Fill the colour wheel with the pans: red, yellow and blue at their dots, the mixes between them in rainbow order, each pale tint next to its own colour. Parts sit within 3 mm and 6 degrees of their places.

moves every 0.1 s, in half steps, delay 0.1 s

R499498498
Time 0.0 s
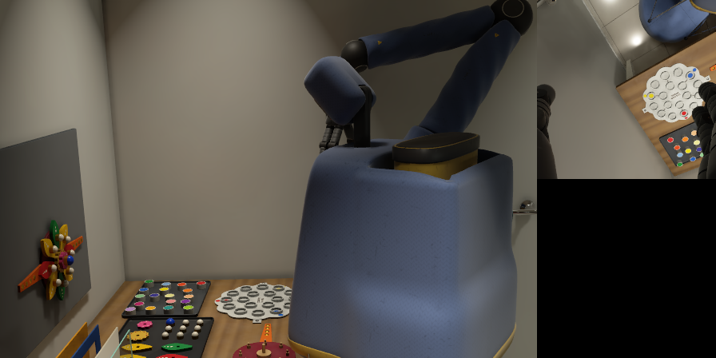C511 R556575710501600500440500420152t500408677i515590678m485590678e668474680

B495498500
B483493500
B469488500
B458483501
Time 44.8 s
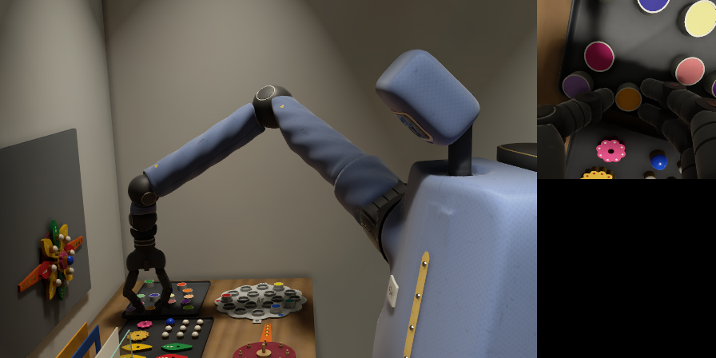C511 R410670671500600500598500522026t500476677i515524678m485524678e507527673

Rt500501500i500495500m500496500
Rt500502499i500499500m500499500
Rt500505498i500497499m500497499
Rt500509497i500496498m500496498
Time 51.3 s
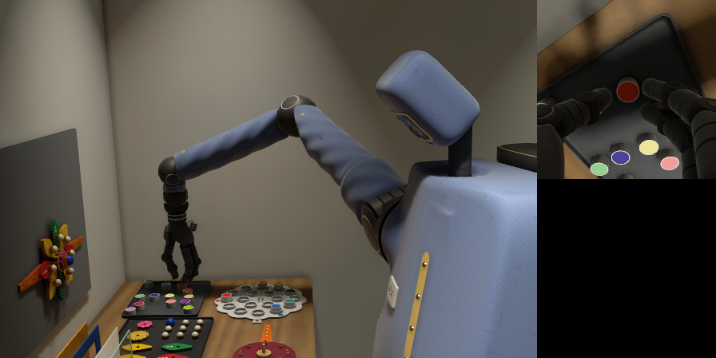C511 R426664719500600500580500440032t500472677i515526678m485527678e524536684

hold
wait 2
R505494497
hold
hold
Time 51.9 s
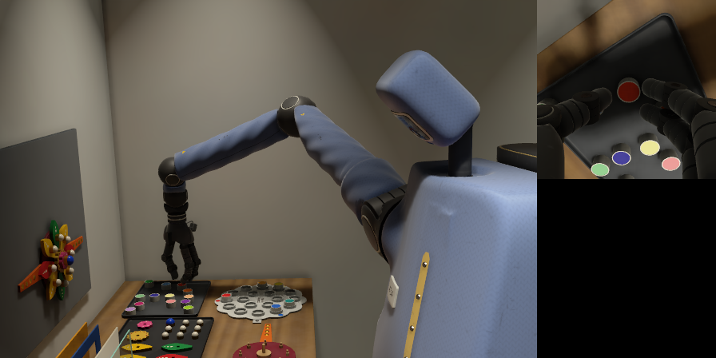C511 R426664719500600500580500439032t500472677i515526678m485527678e524536684

hold
R502502496
R502508496
R503516498
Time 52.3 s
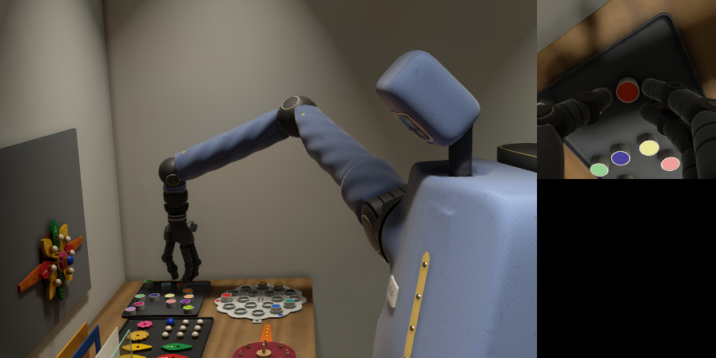C511 R426666719500600500580500439032t500472677i515526678m485527678e524536684

R502520499
R502518499
R502512499
hold
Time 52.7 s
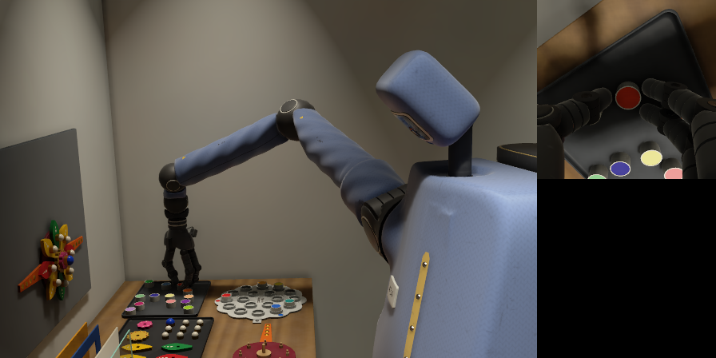C511 R426670719500600500580500439032t500472677i515526678m485527678e523539685

hold
hold
Rt500506500i500495500m500495500
hold
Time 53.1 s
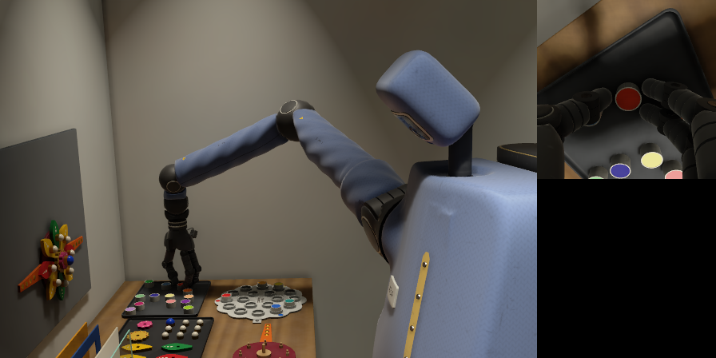C511 R426670719500600500580500439031t500472677i515526678m485526678e523539685

Rt500506500i500495500m500495500
R503496498t500506500i500494500m500495500
Rt500502500i500499500m500499500
Rt500504498i500497499m500498499
Rt500507497i500495498m500495498
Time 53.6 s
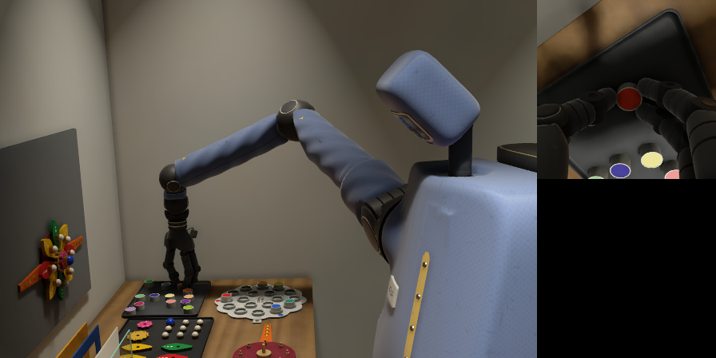C511 R426670719500600500580500439022t500478678i515521679m485522679e523539685

Rt500509496i500494497m500494497
R503492498m500494498
R503484498t500509497i500493498m500493498
R502474496
R503464498
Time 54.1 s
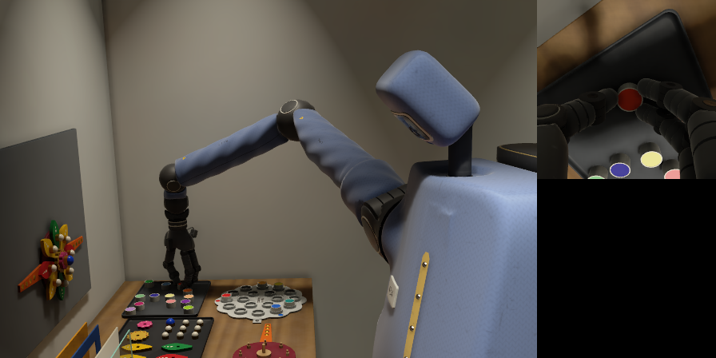C511 R426669719500600500580500439020t500479676i515521678m485522678e524537685

R515458493
R531458486
R550468479e541480506
R564480475e542458496
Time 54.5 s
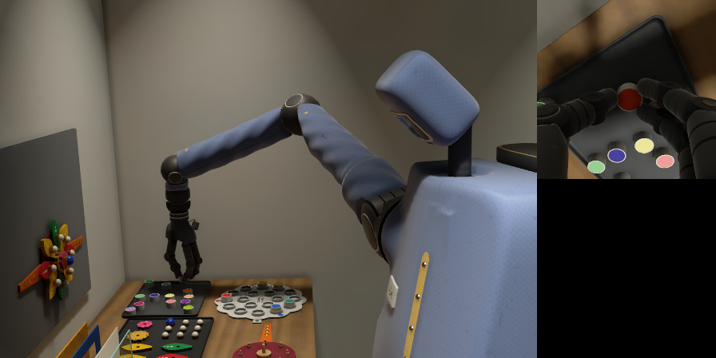C511 R429662718500600501580501439020t500479677i515521678m485522678e528534685

R574490472e536436483
R585494467e534420470
R599500463e541424471
R602504464e553450484
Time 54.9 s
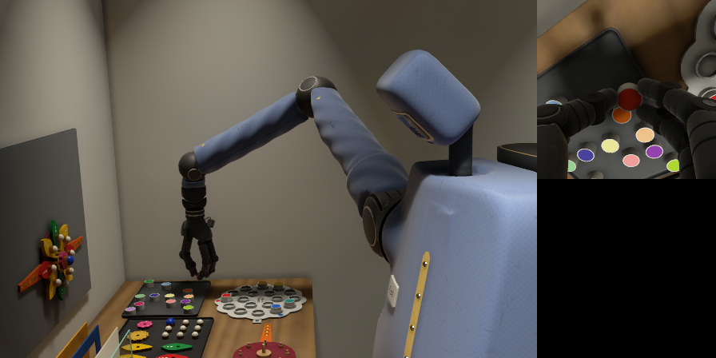C511 R443660712500600501580501440020t500479677i515521678m485522678e538520681

R598510464e559474497
R580514470
R561514477
R537510484
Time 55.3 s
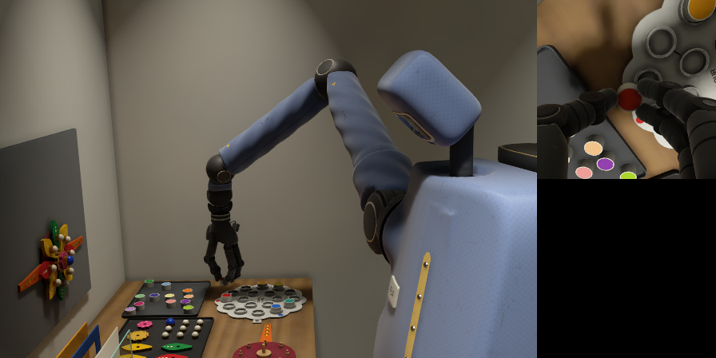C511 R463663705499600501579501439020t500479677i515521678m485522678e551510679

R518506491
hold
R503498498
hold
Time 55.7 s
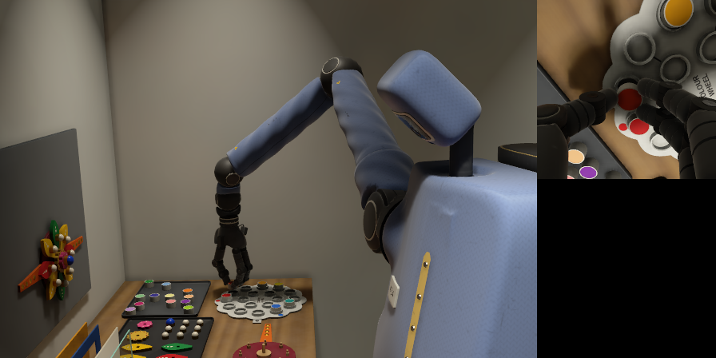C511 R468665703500600500580500439020t500479677i515521678m485522678e554510679

hold
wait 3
R499498498
hold
hold
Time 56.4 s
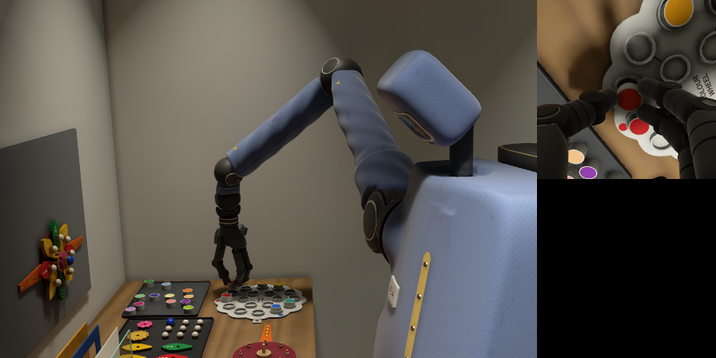C511 R468665703500600500580500439020t500479677i515521678m485522678e554510679

hold
R502500499
R503506501
R503512501
R502514499
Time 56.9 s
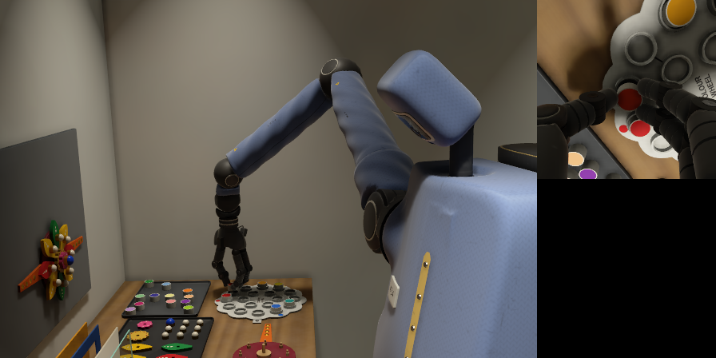C511 R468666704500600500580500439020t500479677i515521678m485522678e554511679

R501512497
R502506499
R503502498
hold
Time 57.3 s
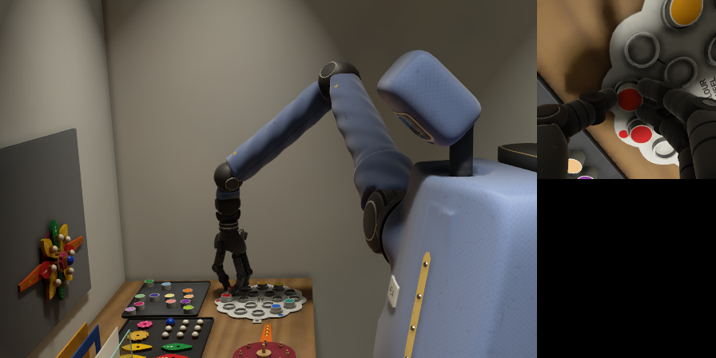C511 R468669704500600500580500439019t500479677i515521678m485522678e553512680

hold
R502496499t500506498i500495498m500495498
R502494499t500502500i500498500m500498500
R501488497t500499500i500501500m500501500
R501482497t500498500i500502500m500502500
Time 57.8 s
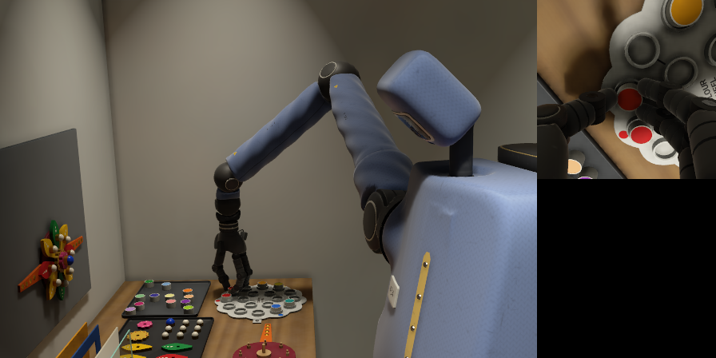C511 R468669704500600500580500439021t500478677i515521678m485522678e553513680

R495472499500498500500t500497500i500503500m500503500
R483468499500494500500t500496500i500504500m500504500
R449470500500488500500t500496500
R417480501500482500500m500501500
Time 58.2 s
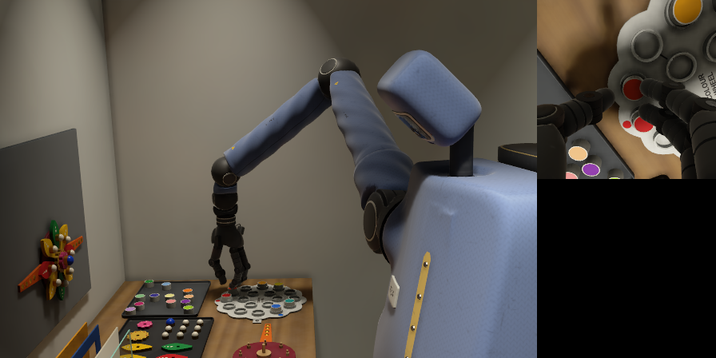C511 R465664704500600500581500442028t500475677i515525678m485526678e553510679

R393494504500480500500e436574529
R384502505500480500500e444618550
R399508503500480500500e446612542
R421506501501482502500e447588525
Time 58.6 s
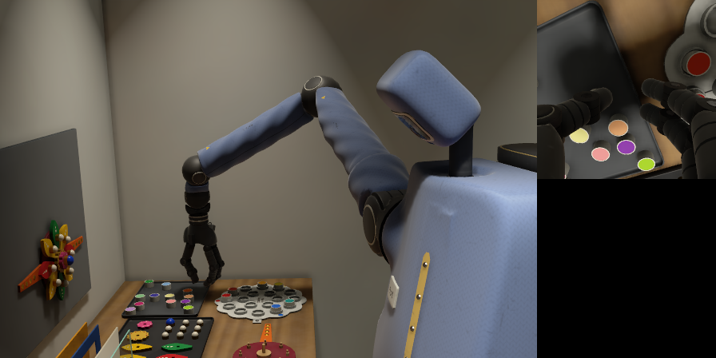C511 R442663705500600500589500454031t500473677i515526678m485526678e541523683

R451502499501486502500e462558514
R476498498501492502500
hold
hold
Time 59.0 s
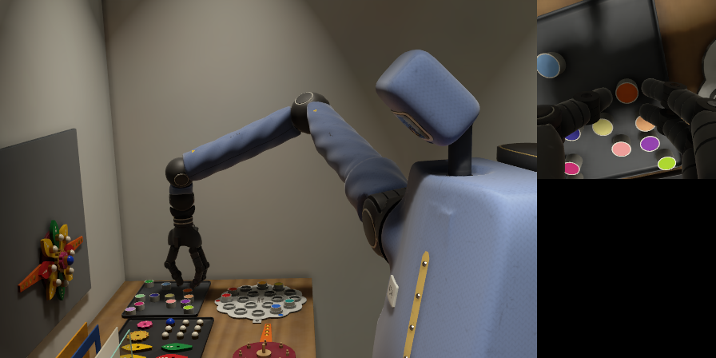C511 R433664705500600500593500462031t500473677i515526678m485526678e533534687

hold
R501504497
R500510496
R500516496
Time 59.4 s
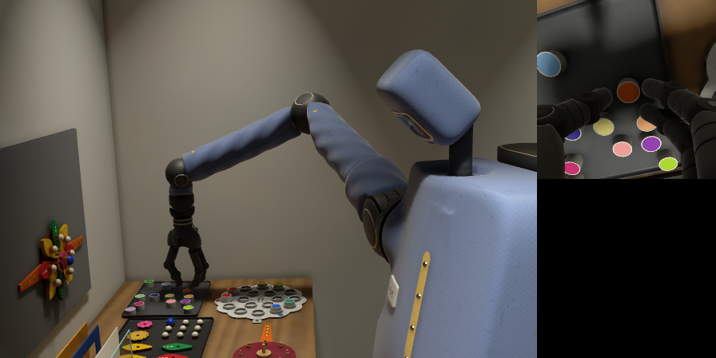C511 R432665705500600500593500462031t500473677i515526678m485526678e533534687

R501520497
R503518498
R503512498
R503504498
